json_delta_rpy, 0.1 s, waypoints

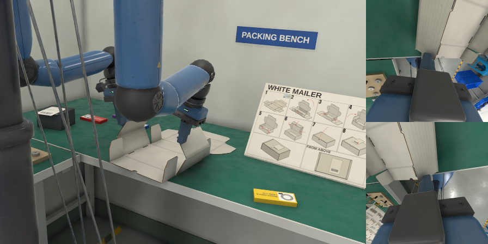R 395 -127 131, 1 23 -97, -1 -97 -23, 0. L 399 132 131, 0 -22 -98, -1 -98 22, 0. Base. Camera -429 -645 502, 81 51 -31, 55 -83 6

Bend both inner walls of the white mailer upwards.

{"right": {"position": {"x": 1.8, "y": 38.6, "z": 4.0}, "rotation": {"roll": -0.2, "pitch": 0.1, "yaw": 0.1}}, "left": {"position": {"x": -0.3, "y": -38.2, "z": 3.8}, "rotation": {"roll": 0.1, "pitch": 0.0, "yaw": 0.0}, "grip": 0.01}}
